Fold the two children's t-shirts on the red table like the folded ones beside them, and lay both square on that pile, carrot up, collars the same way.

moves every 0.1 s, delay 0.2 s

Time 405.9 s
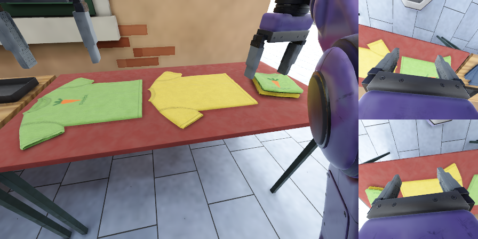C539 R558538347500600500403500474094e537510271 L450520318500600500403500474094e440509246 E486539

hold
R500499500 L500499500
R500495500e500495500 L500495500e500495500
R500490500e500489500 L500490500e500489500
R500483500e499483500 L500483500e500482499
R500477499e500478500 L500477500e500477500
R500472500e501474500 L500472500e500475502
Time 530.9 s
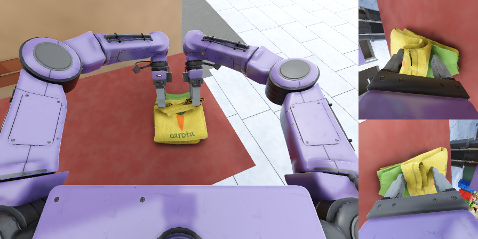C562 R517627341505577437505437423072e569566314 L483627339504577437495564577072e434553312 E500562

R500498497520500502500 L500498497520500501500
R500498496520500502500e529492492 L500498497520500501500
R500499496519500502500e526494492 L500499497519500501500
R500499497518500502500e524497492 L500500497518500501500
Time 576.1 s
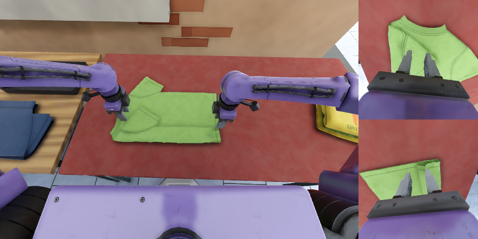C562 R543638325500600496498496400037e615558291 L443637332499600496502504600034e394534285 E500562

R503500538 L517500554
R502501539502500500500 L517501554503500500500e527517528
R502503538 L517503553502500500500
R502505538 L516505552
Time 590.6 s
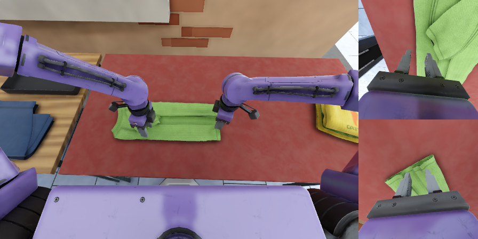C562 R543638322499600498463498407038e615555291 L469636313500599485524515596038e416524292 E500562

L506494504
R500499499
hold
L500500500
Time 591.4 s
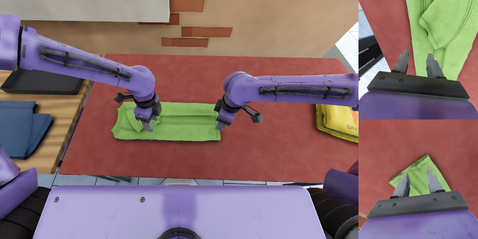C562 R544634320500600500455500411046e616551288 L474631317500599486528513595046e417523292 E500562

R499502496500513500500 L528500527502514499500
R499503495500514500500 L531501529503515499500
R498503495500515500500 L532501530503516499500
R498503495500516500500 L533501530503517499500
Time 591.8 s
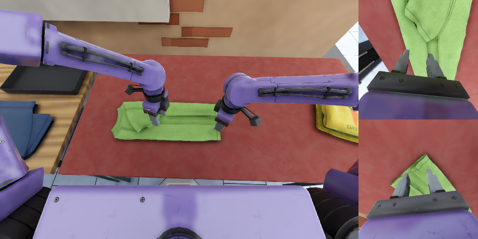C562 R543635319500600500443500418046e615550288 L483631325499599488543511590046e425527298 E500562

R498504495500518500500e500500501 L535502531503518498500
R499504496500519500500 L536502530504519498500
R499505496500519500500 L537502529504520498500
R498505496500520500500 L537503527504521498500
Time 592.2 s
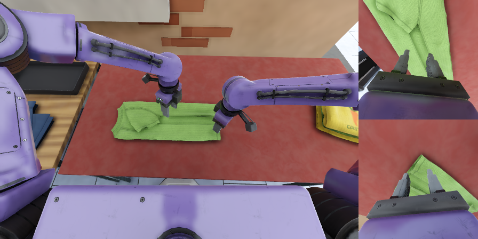C562 R543636317500600500429500429046e615550288 L493632334498600491558508581046e431531302 E500562

R498505496500520500500 L536503525504521498500
R498506496500521501500 L536504521504522498500e525523510
R498506497500521501500 L536504517504522498500e524522508
R498506497500520500500 L536504511504521499500e524521506
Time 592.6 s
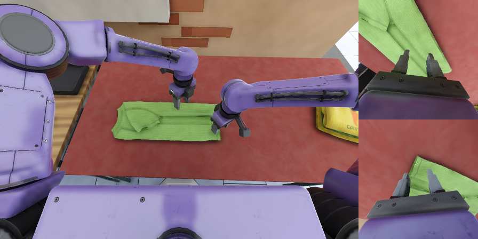C562 R542638316501600500415500448046e614549289 L505633344498600496576504565046e441539307 E500562

R498506498500518500500 L535504507503520499500e524518503
R498506499500515500500 L533506503502519499500e524518502
R498507499500513500500 L531508502501517499500
R498507499500512500500 L530510501501516499500
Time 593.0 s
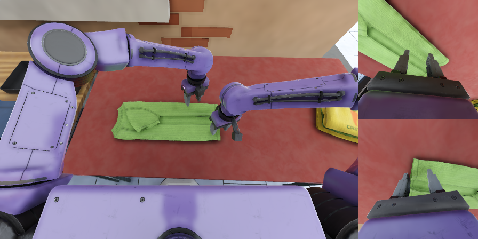C562 R542640315500600500405500468046e613548290 L517634347499600499590501545046e449546309 E500562

R498508499500511500500 L529511501501515499500
R498507499500510500500 L527513501500515500500
R499507499500510500500 L526514500500514500500
R499507500500510500500e499504503 L524514500500513500500
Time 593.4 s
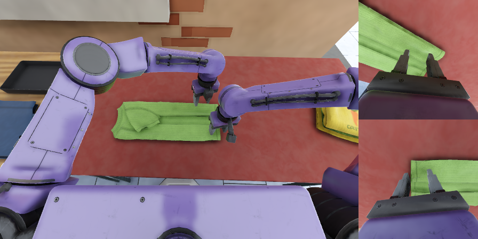C562 R541642315500600500401500483046e611548292 L528638348499600500597501525046e460554309 E500562

R499507500500509500500 L522514500501513499500
R498507500500508500500 L519514500501512499500
R498506500500508500500 L517513500500511500500
R498506500500508500500 L515512500500510500500
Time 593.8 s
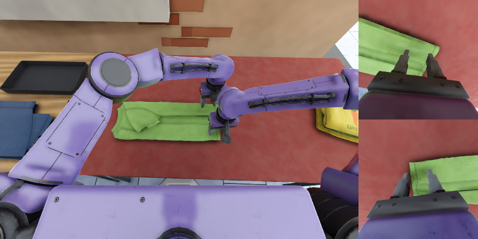C562 R540645315500600500400500494046e610549293 L536643348500600500600500509046e467561308 E500562

R499506499500507500500 L514511500500509500500
L510508500
hold
hold
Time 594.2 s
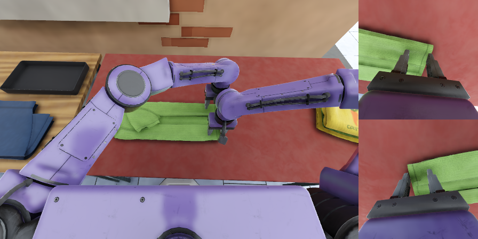C562 R540647315500600500400500502046e609549294 L540647348499600500600501499046e472566306 E500562

hold
R499501501 L500501500500501500500
R499508502 L500508500
R498515503501500500500 L501515500500501499500
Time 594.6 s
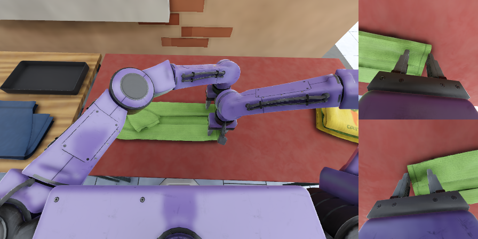C562 R540647315500600500400500502046e609549294 L541647348500600500600500498046e473567306 E500562

R498518502 L501518500
R498515501 L501516501
R499511500 L500512500
R500508500 L500509499
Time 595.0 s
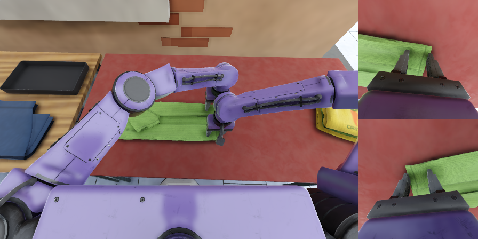C562 R539651315500600500400500502046e608551296 L541651348500600500600500497046e474569306 E500562

R500506500
R500505500 L500505500
R500504500 L500504500
R500503500
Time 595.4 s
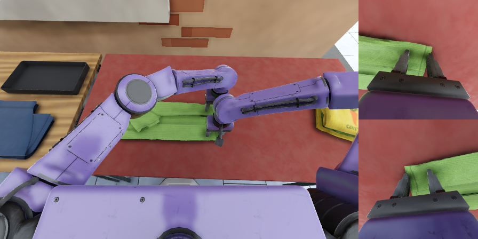C562 R540653316500600501400500502046e607552298 L541653349501600501600499498046e474571306 E500562

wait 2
R500503500499500501493 L500503500500500500493
hold
L500503500500500500493
R501503500500500500493
L500503500500500501493
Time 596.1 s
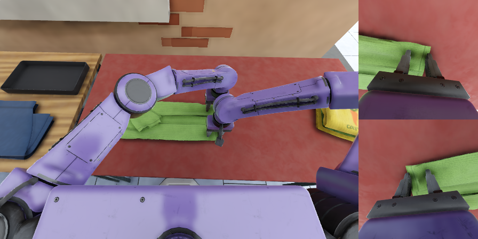C562 R539653316500600501400500502039e607552297 L541653349501600501600499498039e474570306 E500562

R501503500500500500493
L500504500499501500493
R500503500499500500493 L500503500499500500500
L500503500499500500493
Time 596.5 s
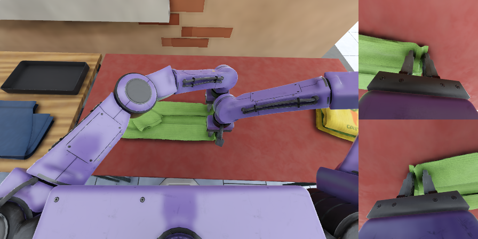C562 R540653316500600501400500502026e607552297 L541652349500600501600500498026e474570306 E500562

R500503500500500500493
R501503500500500500500 L501504500500500500495
R501503500500500500495
L501503500500500500497
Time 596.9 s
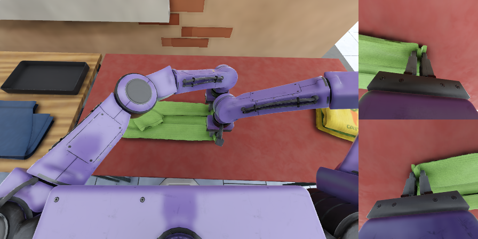C562 R539653316500600501400500502014e607552297 L541652349500600500600500497013e474570306 E500562

R501504500499500500497
hold
R501503499499500500497
L500503500500500500497
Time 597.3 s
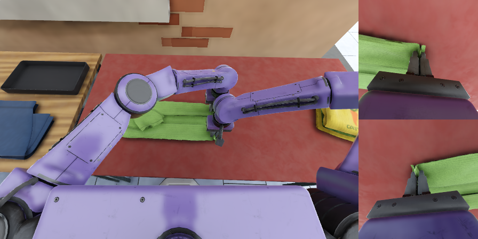C562 R539652316500600501400500502008e607552297 L541652349500600501600500497007e474570306 E500562

L500503500500500500504
hold
hold
hold
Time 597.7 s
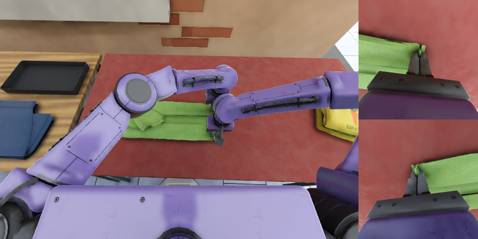C562 R539652316499600501400499502007e607552297 L541652348500600501600500497007e474570306 E500562

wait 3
R501504500 L501504500
hold
L501503500
R501503499 L500503500499500500500
hold
hold
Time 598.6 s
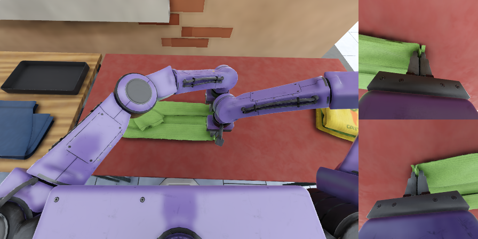C562 R539653316500600501400500502007e607552297 L541653349500600501600500497007e474570306 E500562

R502498499500500498500 L502498500500500499500
R504493499500500496500 L503492500500500497500
R505487500500500495500 L505486500499500495500
R505482500499500494500 L505482500499500494500
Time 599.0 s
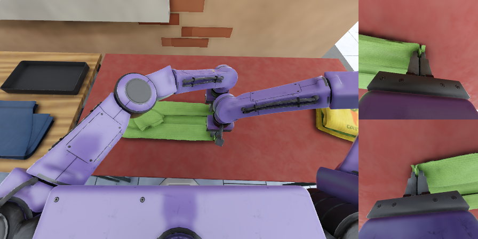C562 R539652316500600501400500502007e607551297 L541652348500600500600500497007e474570306 E500562

R505479500499500493500 L505479500499500494500
R506477499499500493500 L506477500500500493500
R507476500499500492500e496483496 L507476500500500493500
R509475499499500492500 L509475500499499492500
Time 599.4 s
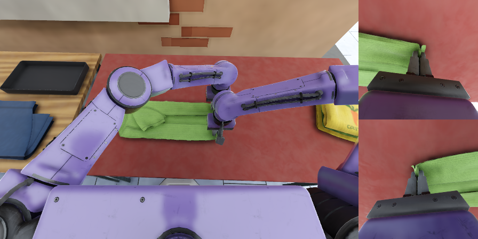C562 R541647315506600500400506502007e605546296 L543647348506600500600494497007e471566307 E500562

R510474499500500491500 L510473499499499492500
R510473499500500491500 L510473500499500491500
R511472500500500490500 L511472499500500490500
R512472500499500490500e493480493 L512472500500500490500
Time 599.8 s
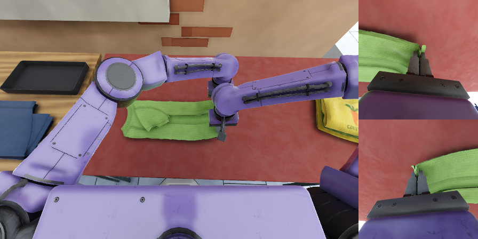C562 R544639315515599500401515503007e604540294 L545639348515599499599485498007e467561308 E500562

R513472500499500490500e494481492 L513471499500500490500e489493503
R513472500499500490500e495482491 L514471500500500490500e491494502
R514472499500500490500e494481490 L515473500499500490500
R514473499500500490500 L515473500499500490500
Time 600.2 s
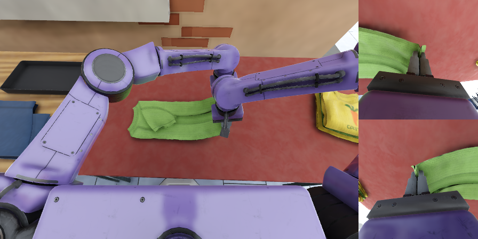C562 R548630315526597499403526502007e602534292 L549629348525597499597474498007e464557309 E500562

R514474499500500491500 L514474500499500491500
R514476500499500491500 L514475500500500492500
R514477500499500492500 L514477500500500492500
R514479500499500492500 L514479500500500492500
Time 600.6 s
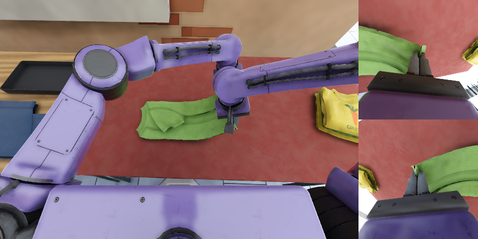C562 R552621315536593500407536502006e600528288 L554621348536593498593464498007e462556309 E500562

R513480499500500493500e498490490 L512481499500500493500
R511483499500500494500 L511483499500500494500
R507488499500500496500 L507488499
L504494500
